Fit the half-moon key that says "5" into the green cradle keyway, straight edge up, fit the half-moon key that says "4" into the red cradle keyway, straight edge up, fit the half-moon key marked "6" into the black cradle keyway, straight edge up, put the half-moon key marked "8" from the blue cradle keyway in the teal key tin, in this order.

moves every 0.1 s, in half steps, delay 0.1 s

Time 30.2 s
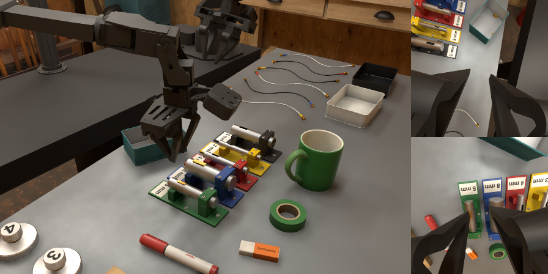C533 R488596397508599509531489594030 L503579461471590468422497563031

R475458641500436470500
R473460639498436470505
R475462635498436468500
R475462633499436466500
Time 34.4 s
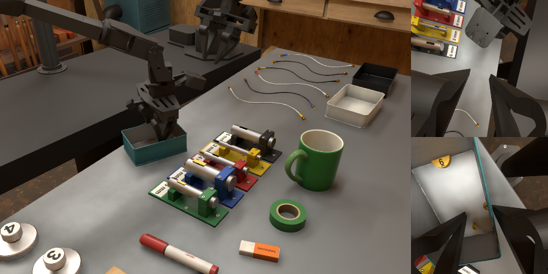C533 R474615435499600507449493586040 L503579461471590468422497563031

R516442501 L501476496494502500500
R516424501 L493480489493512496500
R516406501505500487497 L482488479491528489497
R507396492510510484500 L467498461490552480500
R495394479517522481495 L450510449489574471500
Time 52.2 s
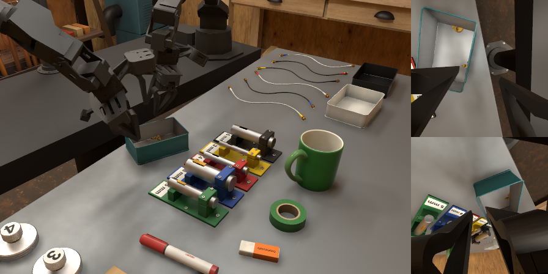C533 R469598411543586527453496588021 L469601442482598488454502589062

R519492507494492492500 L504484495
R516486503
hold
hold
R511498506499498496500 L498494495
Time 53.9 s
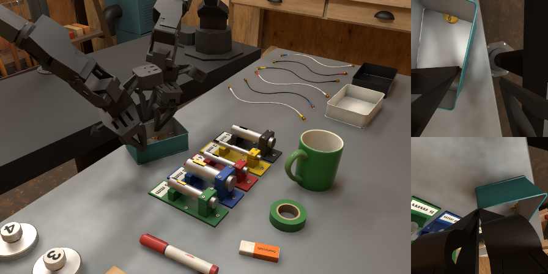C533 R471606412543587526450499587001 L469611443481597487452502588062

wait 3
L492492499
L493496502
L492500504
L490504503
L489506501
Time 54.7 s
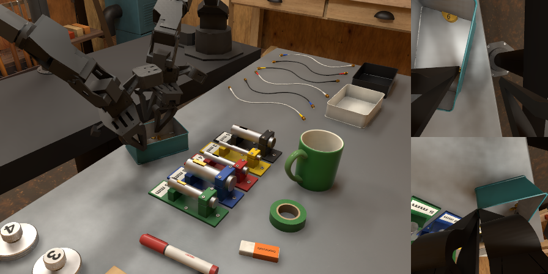C533 R471606412543587526450499587001 L469612443481597487452502588062

L491506497496502501500
L499500489
L510490482496502499500
L512486477501502490500
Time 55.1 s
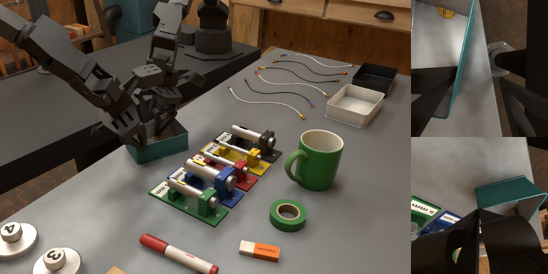C533 R471606412543587526450499587001 L468615443482597487453503588062

L514484471505500480500
L517484468509498474500
L516484467510500472500
L518482466507500479500
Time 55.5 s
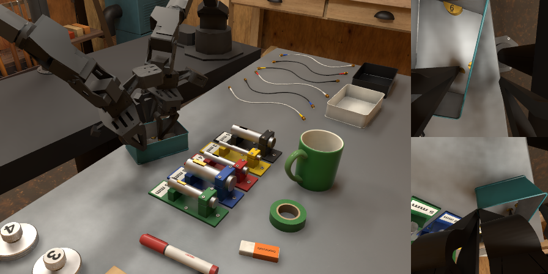C533 R471606412543587526450499587001 L471615440492599492453503588062

L525482464502500488500
L529482466
L528480467
hold
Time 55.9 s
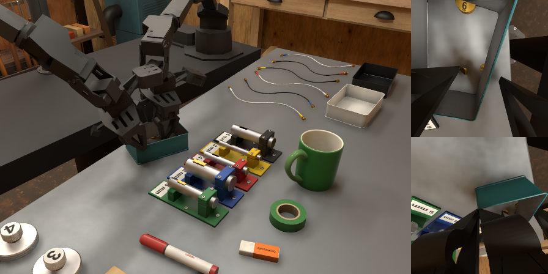C533 R471606412543587526450499587001 L475616436499600497453502588062

hold
L505478485
hold
L502474488
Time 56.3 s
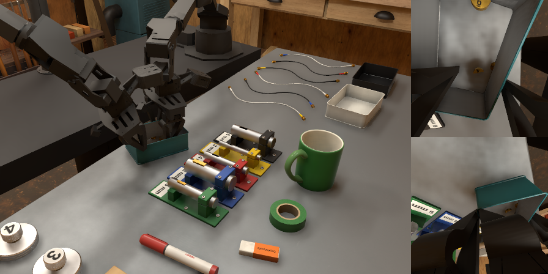C533 R471606412543587526450499587001 L476616435499600497453502588062

L503452486491500501500
L500432487489500502500
L492428491
L484428499489500502500
L476438509
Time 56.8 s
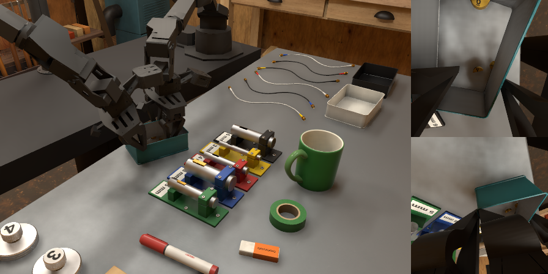C533 R471606412543587526450499587001 L476614435499600497453503588062

L469450517493500502500
L464454519
L466454518
L475458511
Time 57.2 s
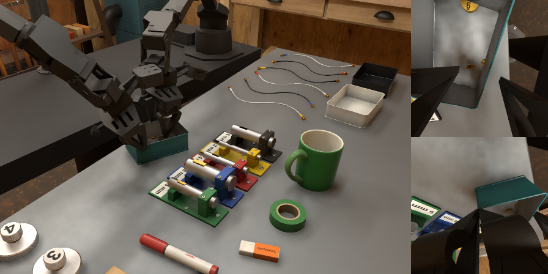C533 R471606412543587526450499587001 L472613440500600498453502588062

L482466504
L489484501493500502500
L494498498496498501500
L499498496
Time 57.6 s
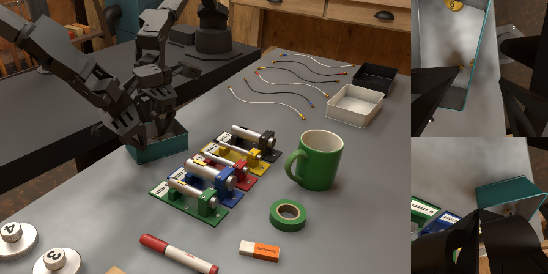C533 R471606412543587526450499587001 L471614441500600497453502588062

L507496492497498501500
L513492487496500501500
L519484481496504501500
L526482475496510501500
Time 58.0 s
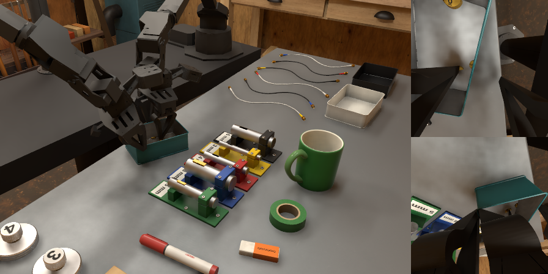C533 R471606412543587526450499587001 L471615441500600497453502588062

L534482469496516501500
L536482468494518500500
L534482469494520500500
L531482472494518500500
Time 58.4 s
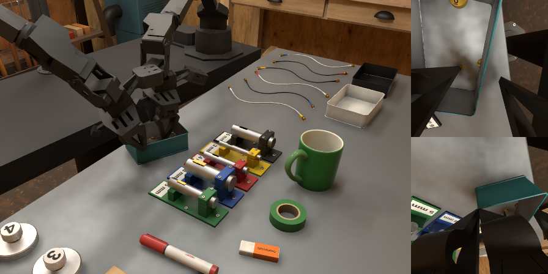C533 R471606412543587526450499587001 L475615438500600497463503593062

L527482476496516501500
L520480479496510501500
L512478483
hold
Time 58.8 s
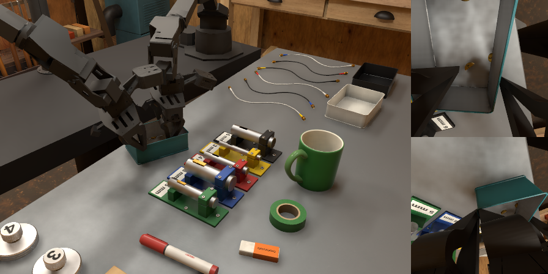C533 R471606412543587526450499587001 L479616437500600498470502595062

hold
L500454487490500503500
L500434487489500502500
L491430495490498503500
L480430502490496503500
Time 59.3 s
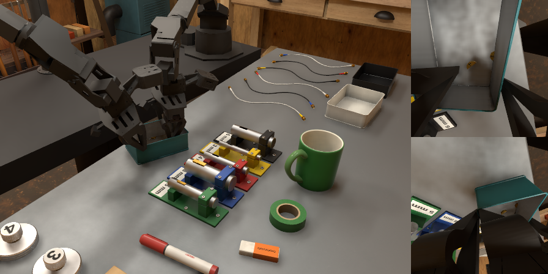C533 R471606412543587526450499587001 L479614437500600498470502595062

L470440509490494503500
L462454512492494504500
L464472511495496502500
L474486508497496503500
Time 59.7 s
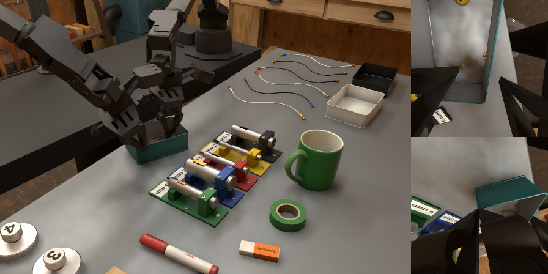C533 R471606412543587526450499587001 L475613439499600498467502594062

L487492502
L495494496
L501492490
L507490486496498501500
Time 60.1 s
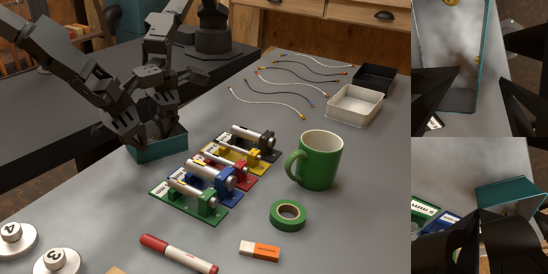C533 R471606412543587526450499587001 L474615440499600498466502594062

L512486479496498501500
L517482468494500500500
L521480465
L521482465
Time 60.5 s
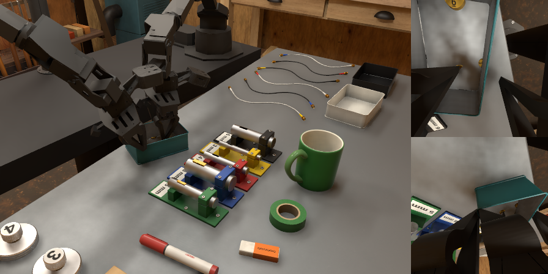C533 R471606412543587526450499587001 L475615438499600497466502594062

L518482472
hold
hold
hold
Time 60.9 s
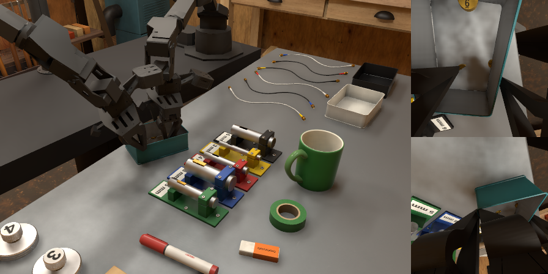C533 R471606412543587526450499587001 L476615436499600497466502594062

R503490503501500498517 L506478487
R503488503 L506472487493500502500
R504478499499500496500 L507456486490500503500
R504466495500502494500 L508436484489500502500
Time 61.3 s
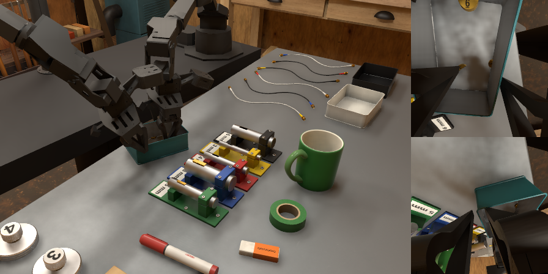C533 R471606412542587526450499586018 L476615435499600497466502594062

R499450491503504492500 L505416485
R492436487505508491500 L503394486489502502496
R483426475513524492500 L501384485484510503500
R476424466525542494500 L502388488480524502495
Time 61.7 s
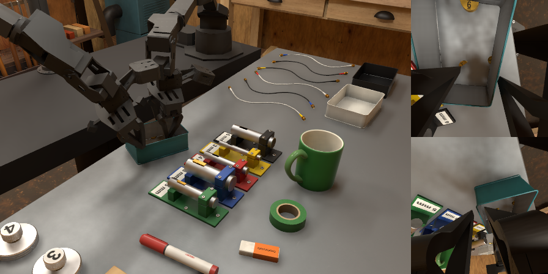C533 R469602411544586526453497588018 L477610436499600498467502594058

R466424459537560498500 L501402485477546500500
R457428453546572501497 L503422486477568499495
R453432452553578506500 L501446484480584497500
R451436451557580507500 L500462481483594494494
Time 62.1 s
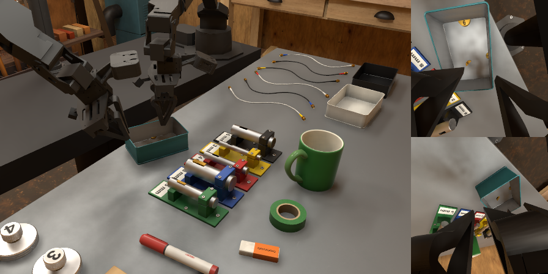C533 R462593405551581528488475596015 L477603435498600491502509600048

R451438451559580506500 L503464480486596493500
R449438453560580504500 L505462479486596491495
R451436451560580504500 L508460477486596491500
R453434452559580501500 L508464477486596491495
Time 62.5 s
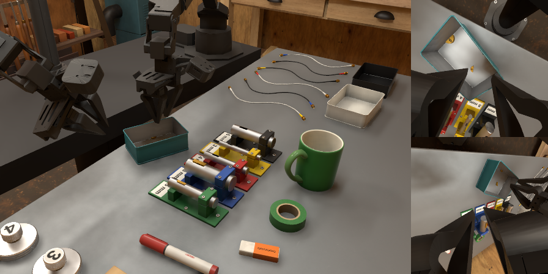C533 R454586397560575529531446578015 L476602433496599488556512582037

R454436455558574499500 L507470479487596489500
R457442458554566497500 L507472481487596489495
R467454466542550495500 L507472481487596489500
R479466476529534495500 L507472481487596489494
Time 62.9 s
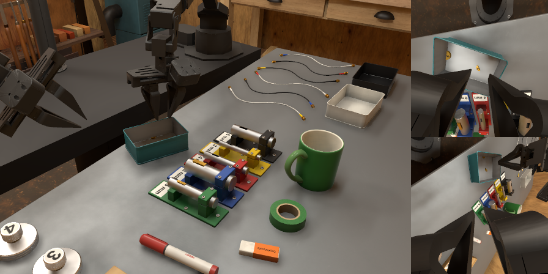C533 R447578391569568526555428542015 L477601432496599487592509538027

R489476488514520496500 L509472480485594488500
R495482496508510496500 L509472480486592487500
R499484497 L507474479485582488500
L505478479486568491500
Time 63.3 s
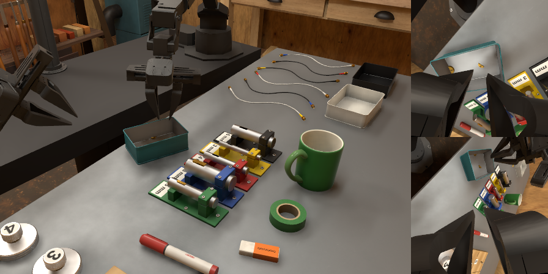C533 R445577390571566525558425533015 L477600430495599485599503484021

L506488483491544495500
L508494490494524498500
L507492492
hold
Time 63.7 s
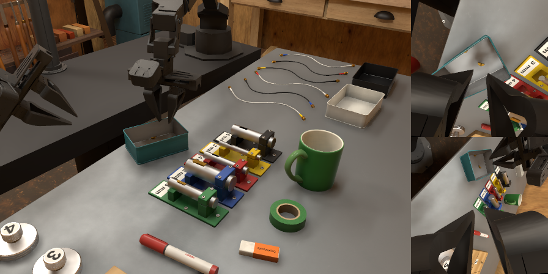C533 R445577390571566525558425533015 L477602429494599485594500465021

hold
hold
L506494489496498501500
L506508483
L506526483496498499500
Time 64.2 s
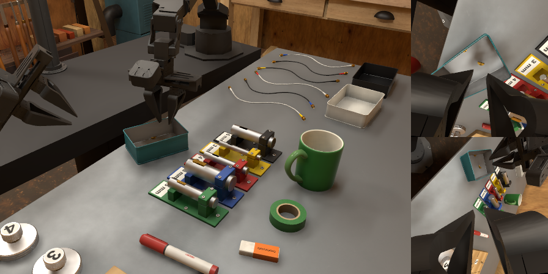C533 R445577390571566525558425533015 L477604429495599485593500464021

L503534484
L498532487496500501500
L491530490
L489524494
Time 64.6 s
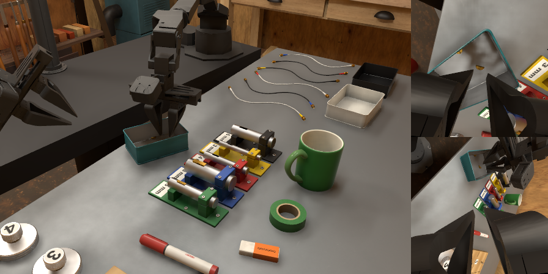C533 R445577390571566525558425533015 L477611428495599485594499465021

L489512494
L491502495
L492498497
L492494497
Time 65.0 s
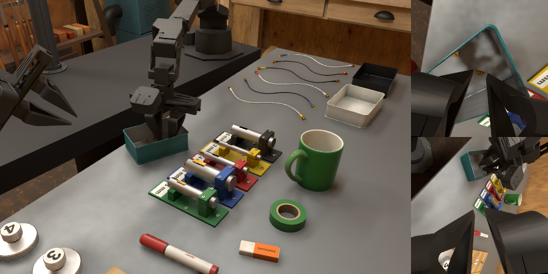C533 R445577390571566525558425533015 L477615427495599485593499465021

L492492497
hold
hold
hold
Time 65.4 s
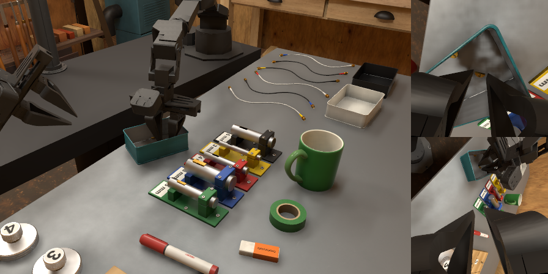C533 R445577390571566525558425533015 L477615427495599485594499465021

L492480493496500501500
L493476489493500502500
hold
L492476487
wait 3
L493476489493500502490
hold
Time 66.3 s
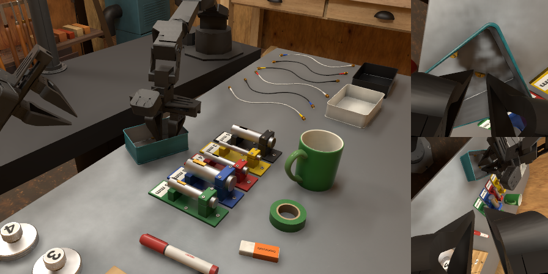C533 R445577390571566525558425533015 L477616427495599485594499465021

hold
L492476491
L492476491496500501495
hold
L492476491
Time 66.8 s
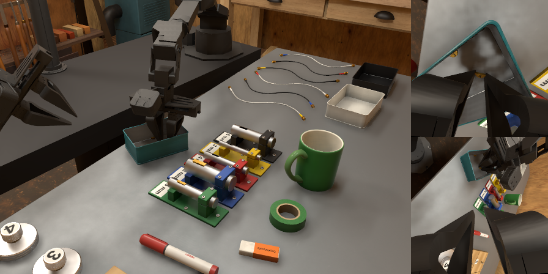C533 R445577390571566525558425533015 L477616427495599485594499465015

hold
L492476491493500502500
hold
L492476491
L492472493
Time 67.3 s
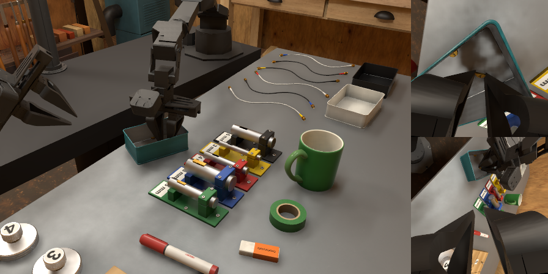C533 R445577390571566525558425533015 L477616427495599484594499465015

R503486499 L493458496
R502486501499500496500 L494438498493500502500
L499410496490500503500
L504384493486496504500
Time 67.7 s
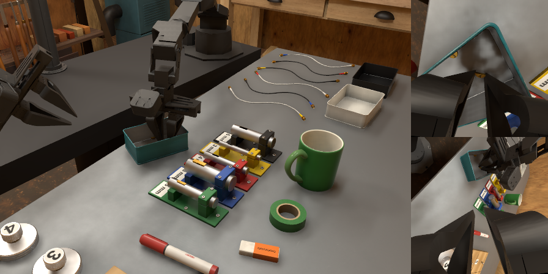C533 R445577390571566525558425532015 L477615427495599485593499465015

L505370498485488507500
L506376502485476514500
L506396502485454525500
R504486501 L506414496486434535500
